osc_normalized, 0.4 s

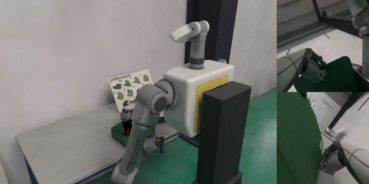R 664 -13 859, 1 31 -95, 3 95 31, 3, tips 17 41 134, 24 60 135, 6 60 135, -11 61 131. L 472 1 996, 96 -28 -4, -4 0 -100, 0, tips 18 -46 131, 28 -60 135, 6 -59 134, -11 -58 131. Base. Camera -603 810 1726, 74 -55 -39, -61 -80 -3

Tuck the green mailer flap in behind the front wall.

[0.000, 0.000, 0.000, 0.000, 0.000, 0.000, 0.93, 0.000, 0.000, 0.000, 0.000, 0.000, 0.000, 0.000, 0.000, 0.000, 0.000, 0.000, 0.000, 0.021, -0.001, -0.169, -0.007, -0.307, -0.003, 1.00, 0.000, 0.000, 0.000, 0.000, 0.009, -0.005, 0.000, 0.000, 0.000, 0.000, 0.000, 0.000, 0.000, 0.000, 0.000]
